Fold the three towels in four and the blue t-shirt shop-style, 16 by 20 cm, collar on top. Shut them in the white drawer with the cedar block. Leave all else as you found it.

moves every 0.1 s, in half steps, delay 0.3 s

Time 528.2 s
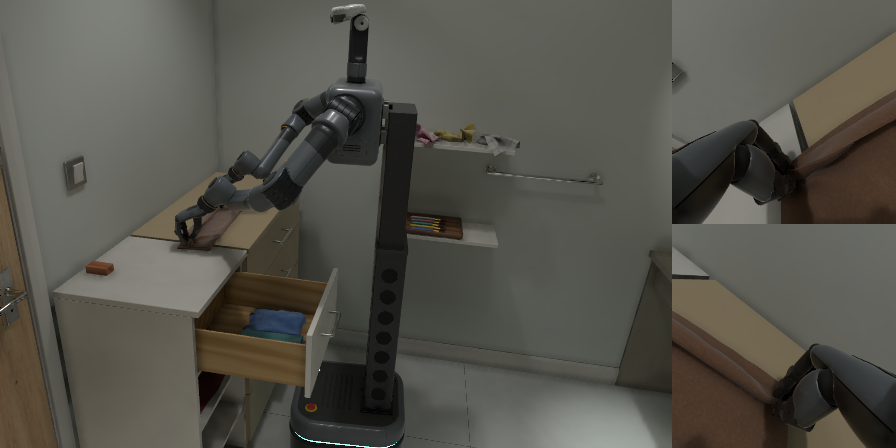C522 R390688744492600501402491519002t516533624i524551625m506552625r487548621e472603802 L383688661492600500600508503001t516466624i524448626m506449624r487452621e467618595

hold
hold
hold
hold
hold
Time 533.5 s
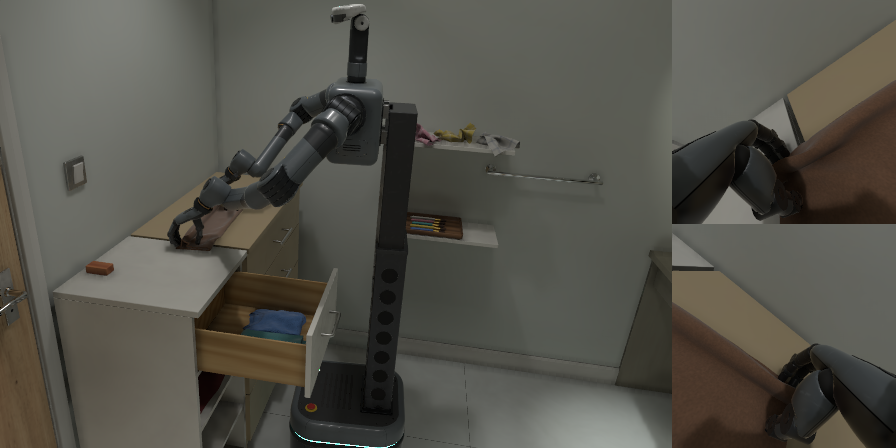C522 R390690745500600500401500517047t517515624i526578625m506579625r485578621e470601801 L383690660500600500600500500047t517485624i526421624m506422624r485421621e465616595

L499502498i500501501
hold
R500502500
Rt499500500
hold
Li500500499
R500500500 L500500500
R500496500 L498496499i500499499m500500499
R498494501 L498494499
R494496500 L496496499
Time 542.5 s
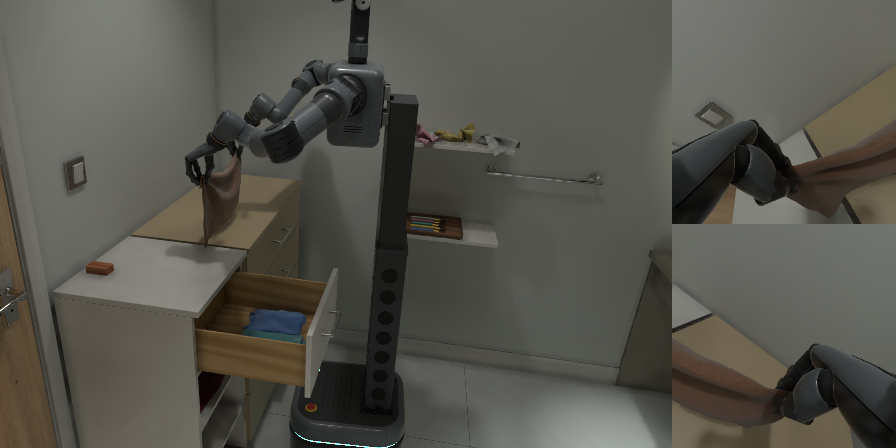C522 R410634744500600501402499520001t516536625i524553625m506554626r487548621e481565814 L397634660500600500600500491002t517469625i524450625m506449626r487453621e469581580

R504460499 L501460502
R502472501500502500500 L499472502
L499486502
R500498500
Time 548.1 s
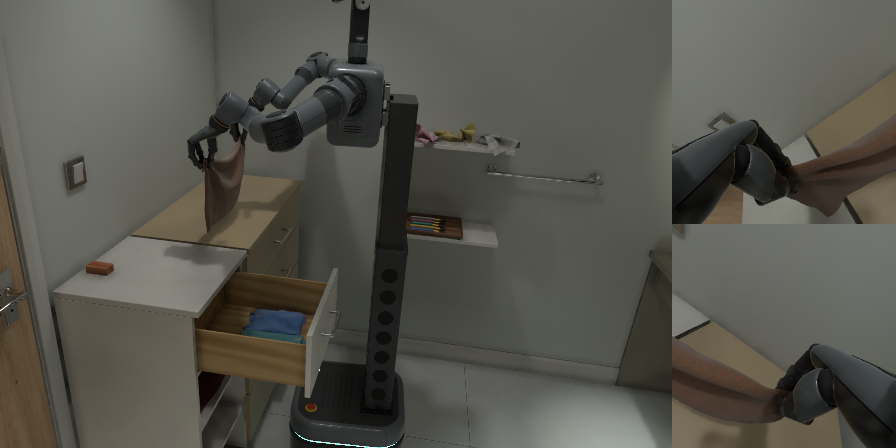C522 R413622744500600500402500522001t516536625i524553625m506554626r487548621e485556816 L399622660500600500599500488002t517469625i524450625m506449626r487453621e469574578

R464536508 L465538506
R451522510e478508489 L451524508
R445516510 L445514510
R443512510 L443510510e466508527
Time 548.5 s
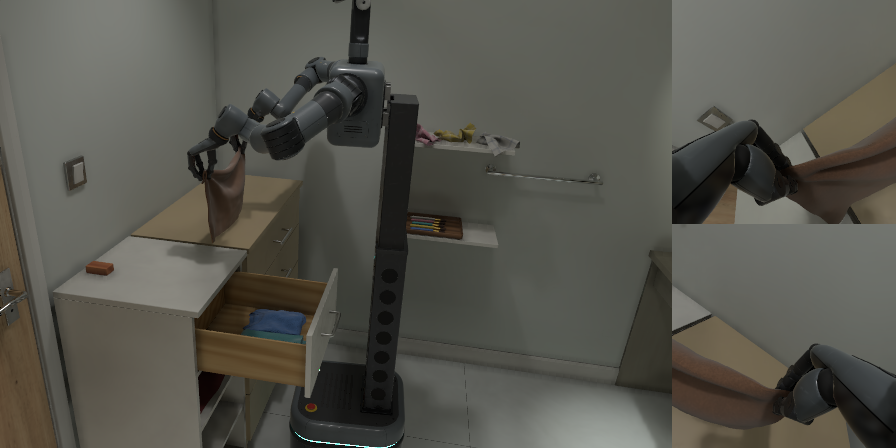C522 R412633745500600500402500522001t516536625i524553625m506554626r487548621e483562816 L397632661500600500599500488002t517469625i524450625m506449626r487453621e469579579

R443508510 L445508510
R445506510 L445506510
R447508509 L446508511
R449512509 L449514509
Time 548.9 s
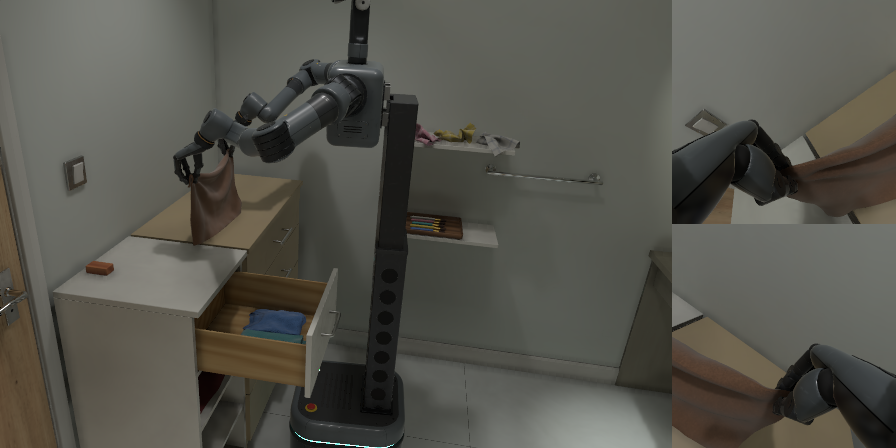C522 R399636747501600500402501522001t516536625i524553625m506554626r487548621e478564813 L385636663500600500599500488002t517469625i524450625m506449626r487453621e463582585

R451522508 L453522509
R453528509e475514480 L454528507
R456534507e479516481 L456534507
R458536508e477520478 L458536508
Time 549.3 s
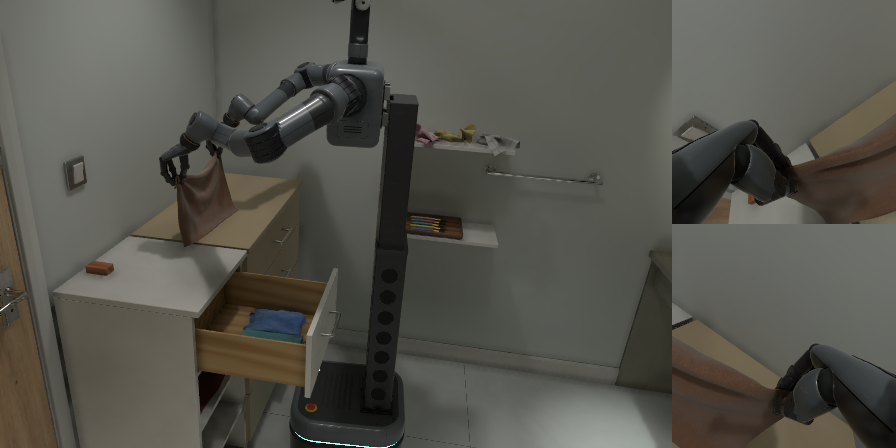C522 R388639749501600500402501522001t516536625i524553625m506554626r487548621e473567809 L373639665500600500599500488002t517469625i524450625m506449626r487453621e457585591

R458538508e478524476 L458536508
R458536508e480520477 L458536508
R460536509 L458536508
R460536509 L460538507
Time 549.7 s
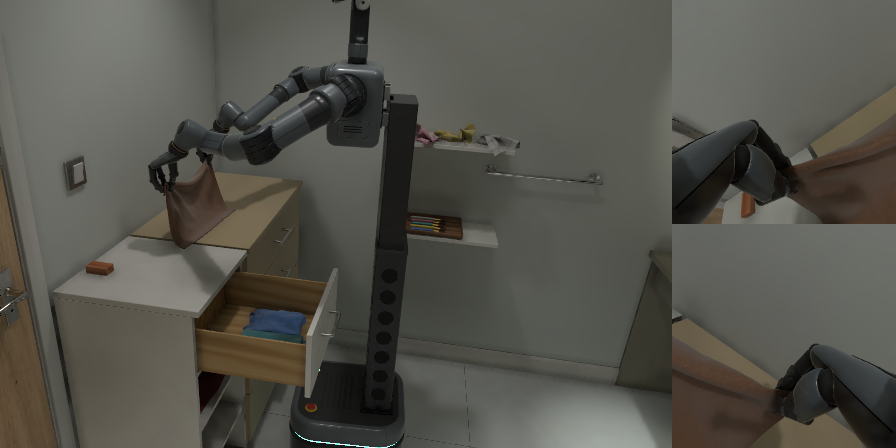C522 R379646750501600500402501522001t516536625i524553625m506554626r487548621e468571805 L365646666500600500599500488002t517469625i524450625m506449626r487453621e452588599

R460538507 L460538507
R462540507 L462538507
R467536506 L467534506
R474532504 L474532504500500500500
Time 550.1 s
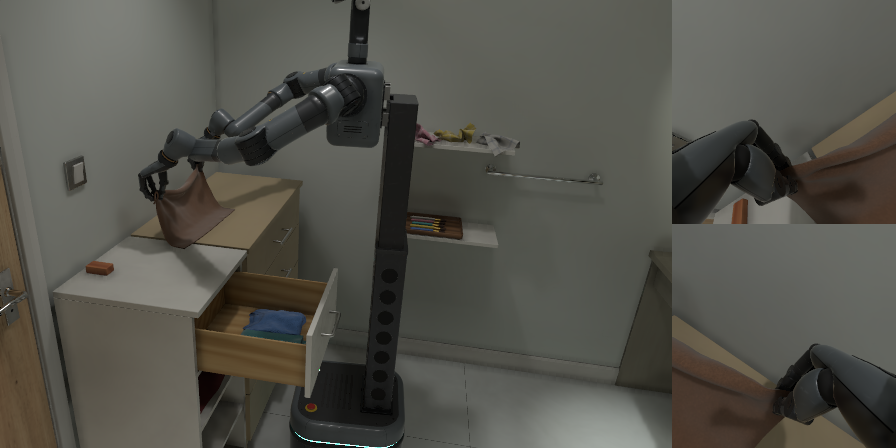C522 R369655752501600500402501522001t516536625i524553625m506554626r487548621e463575799 L354655668500600500599500488002t517469625i524450625m506449626r487453621e448591607

R480524502 L480524502
R489516503 L487516502
R495506503
hold
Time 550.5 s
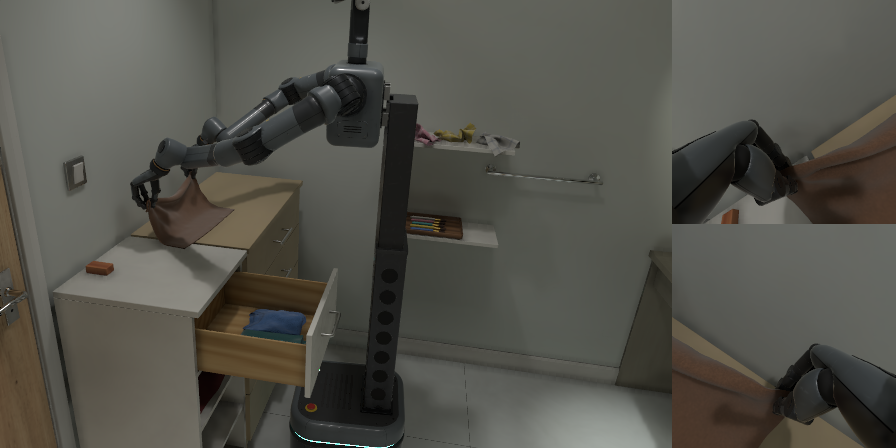C522 R362663753501600500402501522001t516536625i524553625m506554626r487548621e459581792 L347663669501600500599499488002t517469625i524450625m506449626r487453621e445594616

hold
hold
hold
hold
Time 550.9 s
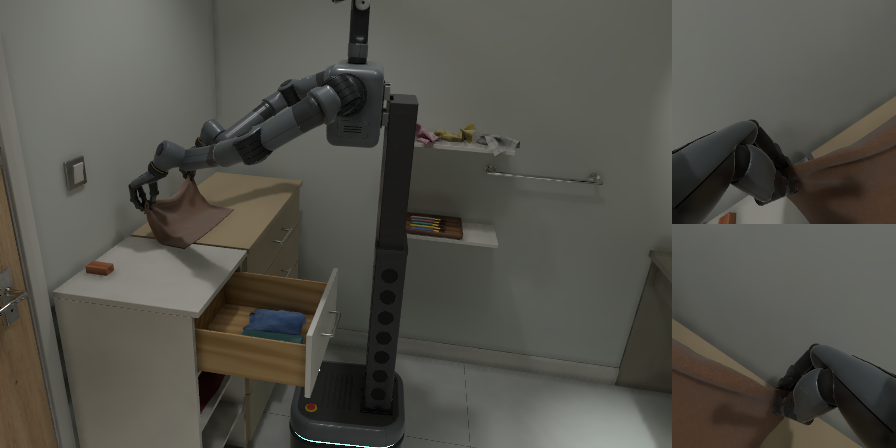C522 R360664753501600500402501522001t516536625i524553625m506554626r487548621e458582791 L346664670500600500599500488002t517469625i524450625m506449626r487453621e444594619

R504502499501500502500 L498510499499502502500
R511506499501502504500 L498520501501504504500
R517510499500502506500 L497526503502504507500
R523512501501502509500 L499530504501506509500
R526512498503504511500e517512514 L502532501501506511500
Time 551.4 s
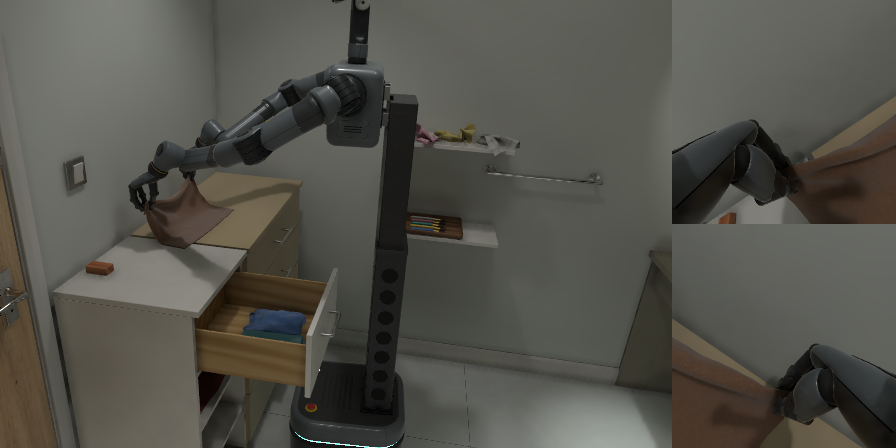C522 R361664753500600500402500522001t516536625i524553625m506554626r487548621e459582791 L346665669500600500599500488002t517469625i524450625m506449626r487453621e444595620

R531516495503504511500e519512514 L504532499502506513500
R535518494505502512500 L509528497504506516500t502474491
R540522493504504514500 L514528494504506516500
R538522491504504514500 L519524493504506514500
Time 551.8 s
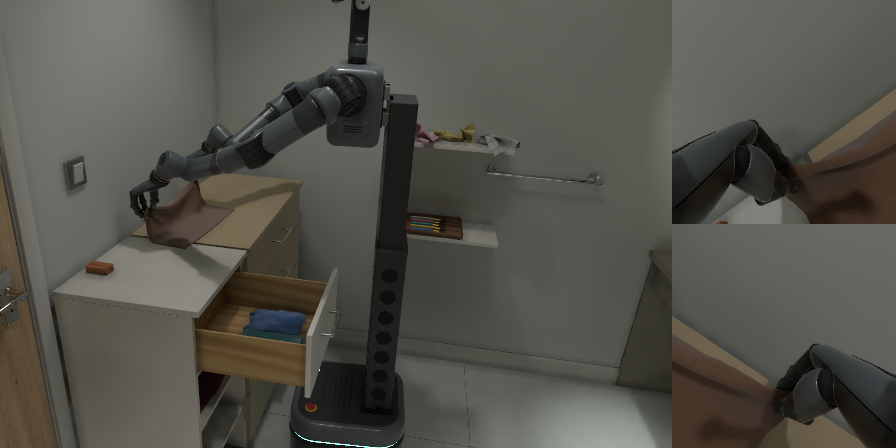C522 R365667753493600502403493524001t516536625i524553626m506554626r487548621e462585794 L345671670494600501598506484002t517468625i524450625m506449626r487453621e446598621

R538524491504502514500 L521522494504504514500
R536524492502502513500 L521518494504504516500
R533526494502502513500 L520518496502504513500e531526489
R530528492503502511500 L520518496503504511500e528524492
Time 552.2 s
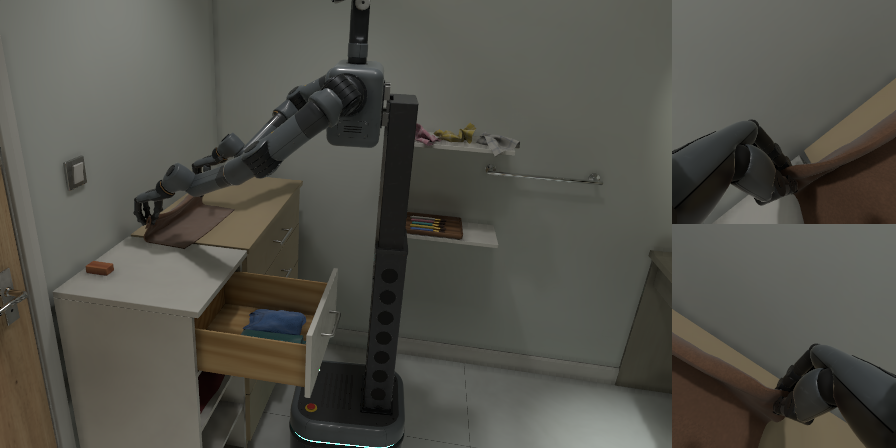C522 R372671752483598505405482526001t516536625i524553626m506554626r487548621e468590796 L348677669483599504596517480002t517468625i524450625m506449626r487453621e451604619

R528530492503502509500 L521518494503504511500
R525528493503502509500e510518495 L521514494503502509500
R522526496503502509500 L518510495503502509500
R514520496 L514508496502502507500
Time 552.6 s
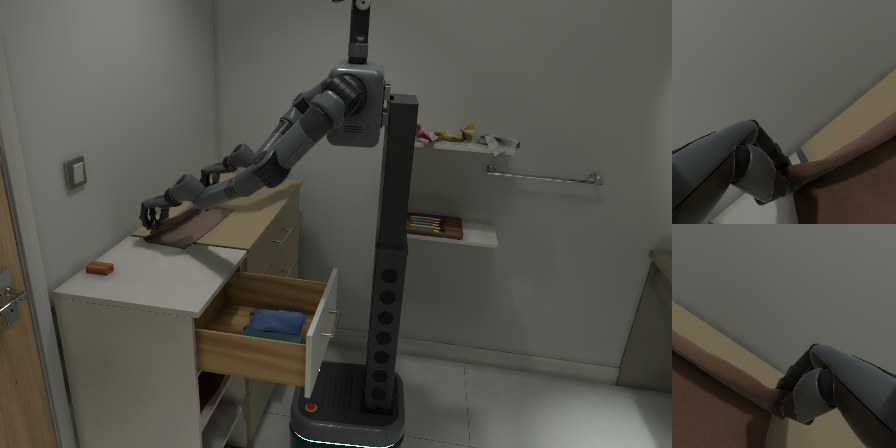C522 R379676750474596507407474527001t516537625i524553626m506554626r487548621e472596797 L351681668475597506594526478002t517468625i524450625m506449626r487453621e458610616

R511516499501500502500 L510506495501502504500
R504508501501500502500
hold
R500500500 L500500500
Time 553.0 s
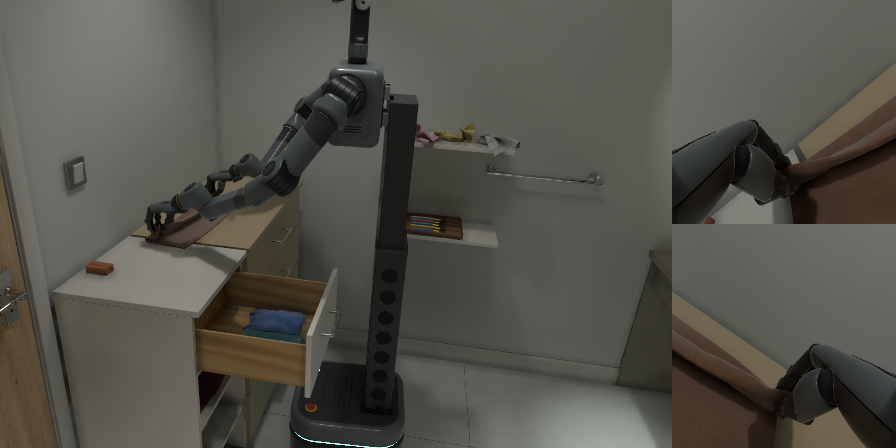C522 R384682749468594510410467527000t516537624i524553626m506554626r487548621e474600796 L356684667468594508591533476002t517468625i524450625m506449626r487453621e465616616

hold
hold
hold
L500500500
hold
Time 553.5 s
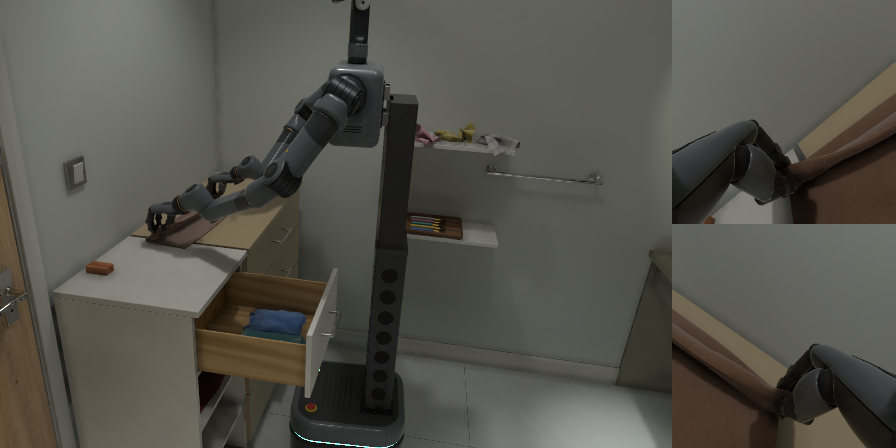C522 R384683749467594510410465527000t516537624i524553626m506554626r487548621e475600795 L356684667467594509591534476002t517468625i524450625m506449626r487453621e466616616

hold
R504502499 L502502499
R509506499 L507504498
R511508497 L509506499
R511510497 L509506499
R511510497 L509506499
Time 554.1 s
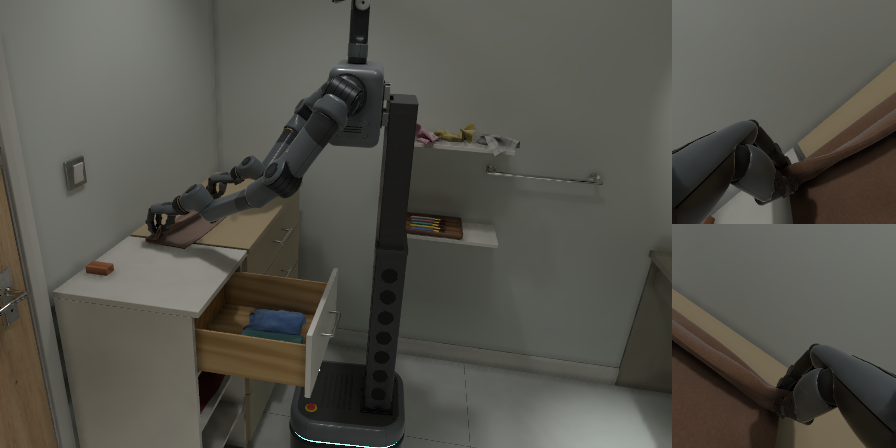C522 R385683749467594510410466527000t516537624i524553626m506554626r487548621e475601795 L356684667467594509591534476002t517468625i524450625m506449626r487453621e466617616

R509508499 L507506498
R504504499
L502502501500498500500
hold
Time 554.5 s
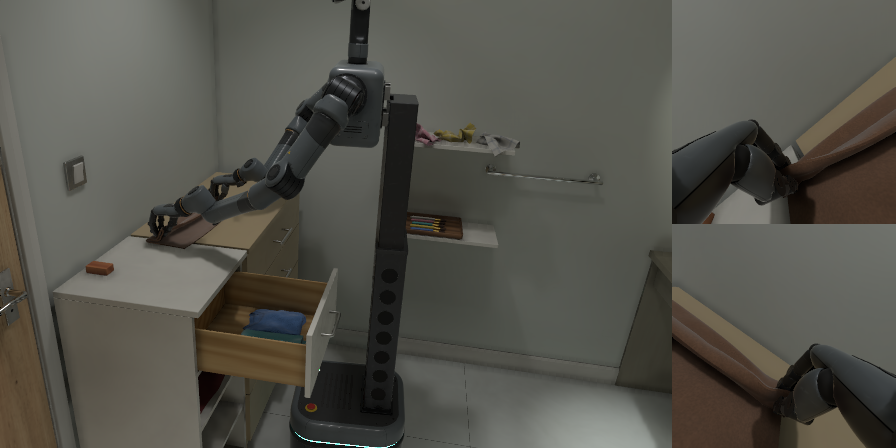C522 R387685748467594510410465527000t516537624i524553626m506554626r487548621e476602795 L358685667467594509591534476002t517468625i524450625m506449626r487453621e468618615

L500500500500500500500
hold
hold
Rt504524491 Lr500499500
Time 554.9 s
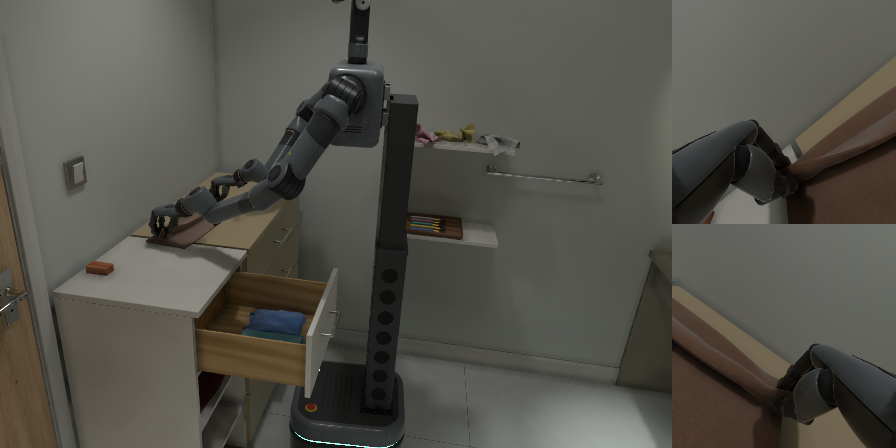C522 R387686748467594510410466527000t516537624i524553626m506554626r487548621e476602795 L358686667467594509591534477002t517468625i524450625m506449626r487453621e468618616

Rt502513495i500496498m500500498r499509501 Lt501485495i500503498m500498498r499491502
Rt501491500i502518502m500516500r498521502 Lt500506499i502483502m500484500r498476502
Rt501475500i502526500m500527500r497529500 Lt499520499i503472501m500474500r497466501
Rt501471500i503527499m500523499 Lt499524499i503469498m500471499r498477499
Rt500479499m500515499 Li502480498m500482499r499489498
Rt500492499m500506499r499509499 Lt500507500i501491499r499495498
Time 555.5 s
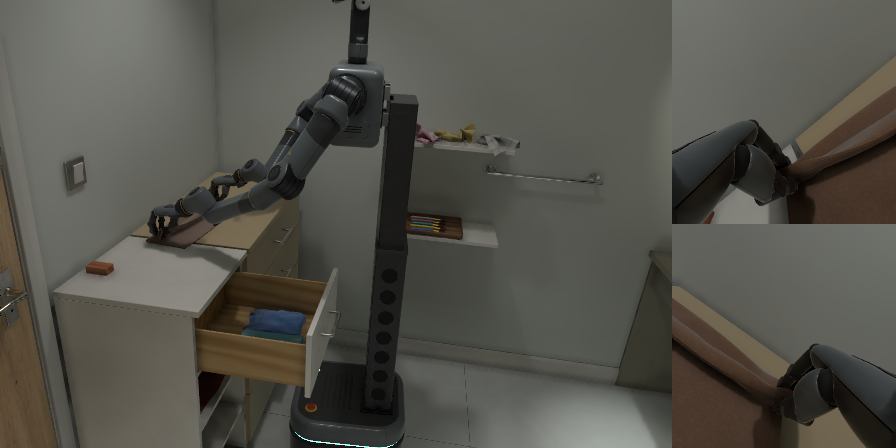C522 R387686748467594510410465527004t516537624i524557626m506558626r487557622e476602795 L358686667467594509591534476006t517468624i524447626m506444625r487443623e468618616

hold
hold
hold
Lr500499500
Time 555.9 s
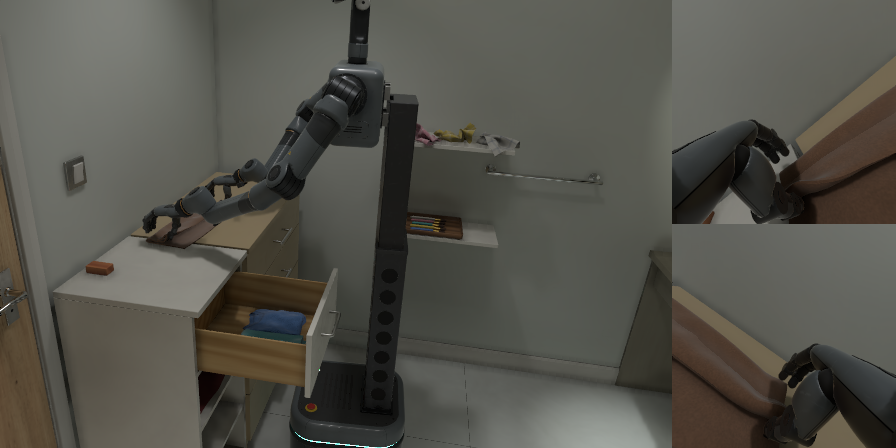C522 R387686748467594510410465527056t517510624i527583625m506582625r485578621e476602795 L358686667467594509591534476056t516490623i527418625m506417625r484420622e468618616

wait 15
R502498501498500493500 L500496500500500494500
R502496499496500486500 L502494499497500489500
R501494498493500481500 L502492499495500482500
R500494500493500477500 L504494499493500475500
